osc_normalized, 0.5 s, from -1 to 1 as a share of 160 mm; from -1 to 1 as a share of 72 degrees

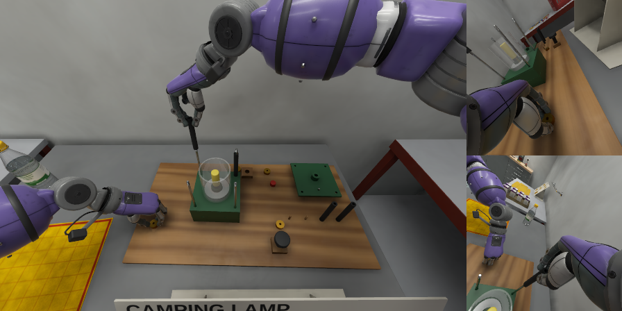R 533 102 1025, 3 2 -100, 34 94 3, 7, tips 15 36 124, 24 57 125, 6 59 125, -10 41 63. L 401 236 755, 0 0 -100, -34 94 0, 15, tips 15 -27 125, 24 -59 125, 6 -56 126, -10 -43 56. Base. Head 0 47. Camera 174 0 1287, 68 0 -73, 0 -100 0

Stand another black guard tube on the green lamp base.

[-0.006, -0.002, -0.078, 0.000, 0.001, -0.160, 0.93, 0.000, 0.000, 0.000, 0.000, 0.000, 0.000, 0.000, 0.000, 0.000, 0.000, 0.000, 0.000, 0.000, 0.000, 0.000, 0.000, 0.000, 0.000, 0.99, 0.000, 0.000, 0.000, 0.000, 0.000, 0.000, 0.000, 0.000, 0.000, 0.000, 0.000, 0.000, 0.000, 0.000, 0.000, 0.000, 0.000]
